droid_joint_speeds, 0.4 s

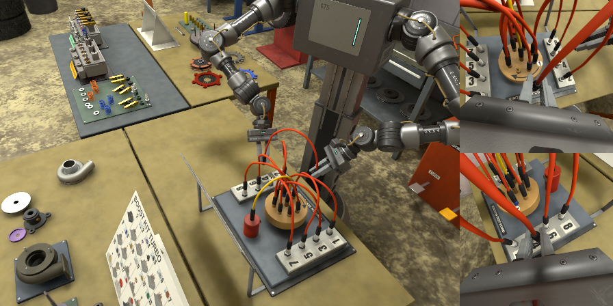R joints 68 23 -113 103 -13 -39 90, 515 -9 967, 47 51 -73, 75 -66 2, 15. L joints 51 55 -87 119 -20 -33 73, 486 189 1008, 51 -49 -71, -71 -71 -2, 15. Torso joints 931. Base. Camera 1336 498 1876, -57 -47 -68, -65 76 2

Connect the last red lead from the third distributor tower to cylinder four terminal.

[-0.12, -0.20, 0.07, -0.10, 0.04, -0.23, 0.09, 1.00, 0.02, -0.22, 0.09, -0.55, -0.02, 0.35, -0.06, 1.00, 0.000, 0.000, 0.000, 0.000]
